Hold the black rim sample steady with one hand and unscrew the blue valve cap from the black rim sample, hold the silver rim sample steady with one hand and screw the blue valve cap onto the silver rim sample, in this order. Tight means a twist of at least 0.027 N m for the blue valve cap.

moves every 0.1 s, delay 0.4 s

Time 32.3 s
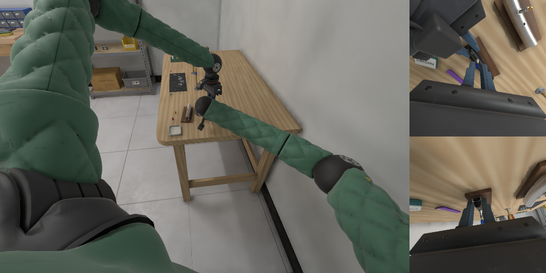C545 R509644437513572568402500520019e594604312 L511634443500600500453500588014e418512386

L500498498500559500500
L500498499500558500500
L500498499500559500500
L500499498500559500500
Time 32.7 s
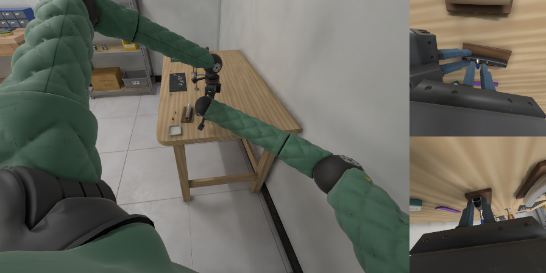C545 R509644437513572568402500520019e594604312 L511634443500600500534500594014e414517387

L500498498500559500500
L500498499500559500500
L501498499500559500500
L500499499500555500500
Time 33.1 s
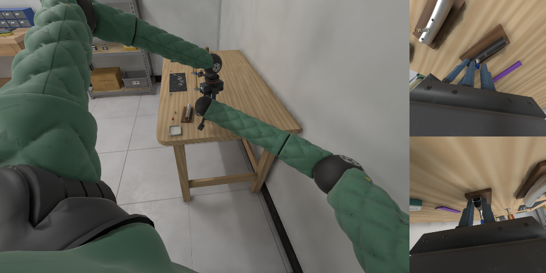C545 R509644437513572568402500520019e594604312 L511634443500600500596500529014e411522387

L500498499501535500500
L500498499501514500500
hold
L500498498500500500495
